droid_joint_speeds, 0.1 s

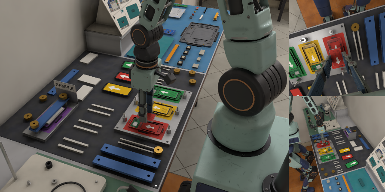R joints 24 17 4 141 -4 21 -17, 314 -108 857, 1 -1 -100, -1 100 -1, 35. Torso joints 341. Base. Camera 51 548 1477, 30 -73 -62, -93 -38 0

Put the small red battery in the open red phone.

[0.07, 0.11, -0.03, 0.11, -0.03, -0.24, -0.06, 0.78, 0.001, 0.000, 0.000, 0.00]
